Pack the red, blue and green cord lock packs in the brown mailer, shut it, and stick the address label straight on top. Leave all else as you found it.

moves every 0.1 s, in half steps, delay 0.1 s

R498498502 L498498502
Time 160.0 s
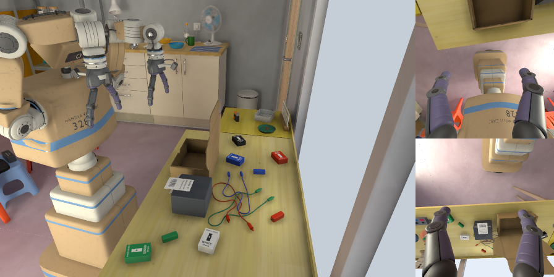C529 R420583448500600500529500596126t500426646i500574647e365525445 L452590509500600500471500404126t500575646i500426647e407535552

R496494503 L496494503e502496502
R496484503e503488504 L496482503e500482510
R496468503e503474504 L496468503e499464514
R496454503e503462508 L497456505e498454513
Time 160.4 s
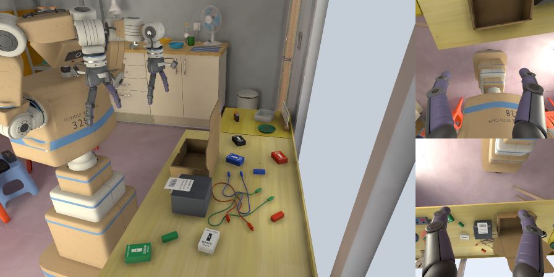C529 R420581448500600500529500596126t500426646i500574647e364524445 L452588508500600501471501404126t500575646i500426647e406533553

R498444502e503456518 L499444504e497452509
R498440502e505456528 L498440502e499454504
R498446502e505456517 L498446502e500456502
R498452502e505458507 L498452502e502458502
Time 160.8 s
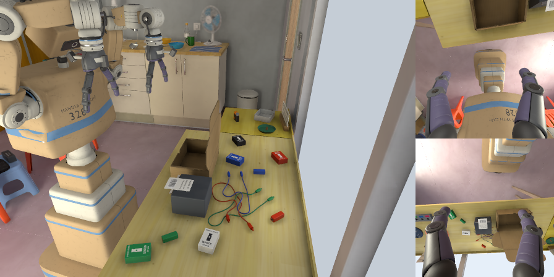C529 R420570448500600500530500596126t500426646i500574647e364515449 L452577509500600501471501404126t500575646i500426647e405523555

R498454500e505458503 L498454500e502460500
R498456502e504460501 L498456500e503462495
R498454502e505458503 L498454502e503462493
R498454502e507460503 L498454502e503464491
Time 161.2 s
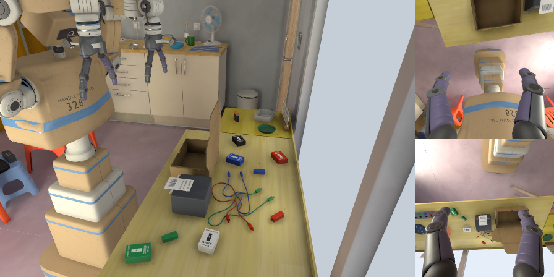C529 R420561448500600500529500596126t500426646i500574647e364506450 L452568509500600500471500404126t500575646i500426647e405513555

R498452502e507458503 L498454502e503462491
R498454502e506458501 L498456502e502464489
R498458500e505458493 L498458502e504464489
R498470500e506462479 L498468502e506466491
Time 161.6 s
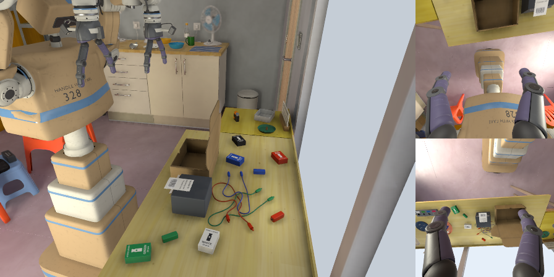C529 R420551448500600500529500596126t500426646i500574647e364496451 L452558509500600500471500404126t500575646i500426647e405505554

R498484502e505480485 Le505482493
R498494502
hold
hold
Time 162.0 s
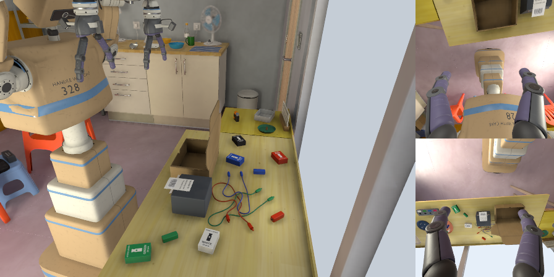C529 R420549448500600500529500596126t500426646i500574647e365491448 L452556508500600501471500404126t500575646i500426647e405500553

hold
L496496503
B502500499
B507499498
B515497496
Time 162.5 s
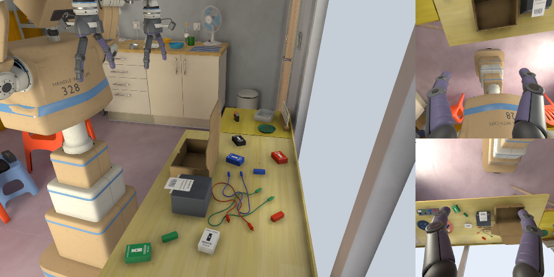C529 R420549448500600500530500596126t500426646i500574647e365491448 L452556508500600500471500404126t500575646i500426647e405500553

B522496494
B528495491
B532494490
B538493489
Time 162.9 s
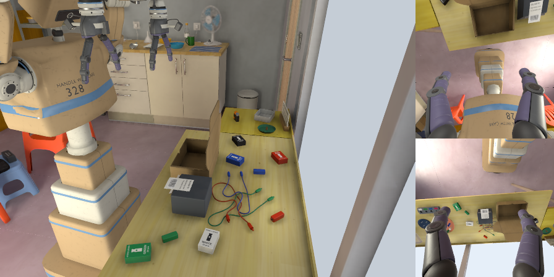C529 R427549443500600500531500595126t500426646i500574647e372492444 L460556503500600500469500405126t500575646i500426647e414501548

B542493488
B544492487
B545492486
B546492486
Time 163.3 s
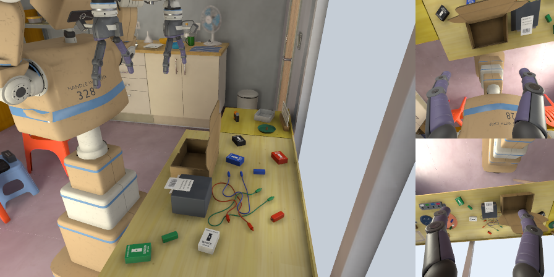C529 R439549432500600500534500594126t500426646i500574647e384491435 L474556491500600500466500406126t500575646i500426647e429501538

B544492487
B542492488
B541493488
B536494489
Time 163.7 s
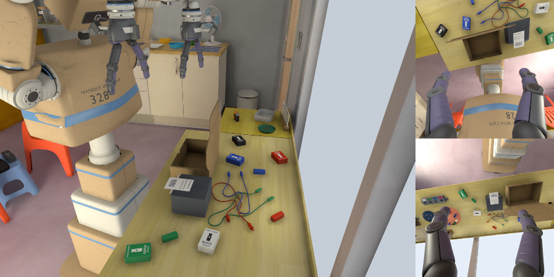C529 R452549420500600500538500592126t500426646i500574647e396491425 L489556478500600500462500407126t500575646i500426647e446500526

B531495490
B525495492
B519496494
B511498497
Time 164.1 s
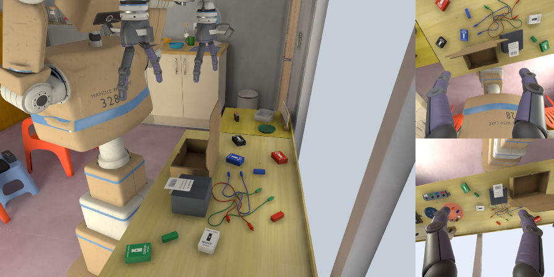C529 R461549411500600500541500591126t500426646i500574647e405491418 L500556467500600501459500409126t500575646i500426647e458500518

hold
hold
hold
hold
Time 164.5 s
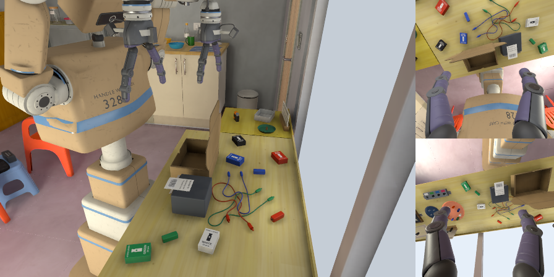C529 R463549409500600500541500591126t500426646i500574647e407491416 L502555465500600500459500409126t500575646i500426647e461500516

hold
hold
hold
hold
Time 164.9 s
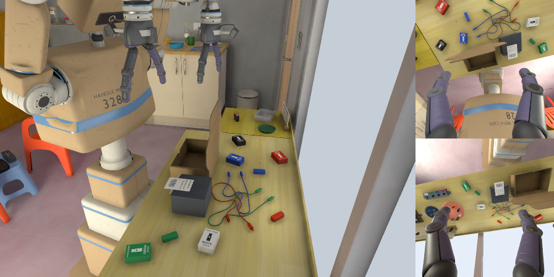C529 R463549409500600500541500591126t500426646i500574647e408491416 L502556465500600501459500409126t500575646i500426647e461500515

R498508498498504498500t500506500i500493500 L503506504500496500500t500493500i500507500
R499520494498510498500t500512500i500488500 L511520504498490500500t500488500i500512500
R501538486495518495500t500511500i500489500e493510438 L525540504496478503500t500489500i500511500
R504554477493526493500t500509499i500490499e485512430 L535558504494470503500t500491500i500511500
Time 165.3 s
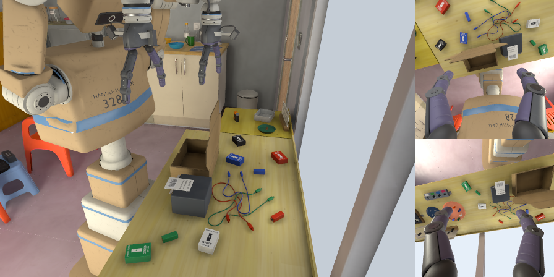C529 R463551408500600499544500590118t500432647i500567647e408492412 L503558466500600500462500408118t500567646i500433647e462501516

R503574473492534489500t500507500i500489500e488522421 L546576508494460503500t500493500i500511500
R503586471492538489500t500506500i500489500e498532421 L551588511494454503500t500495500i500511500
R501596471492536491500t500506500i500495500e511540427 L551598515495450505500t500495500i500504500
R499598472493534493500t500506500i500496500e519542438 L548598520496450503500t500494500i500504500
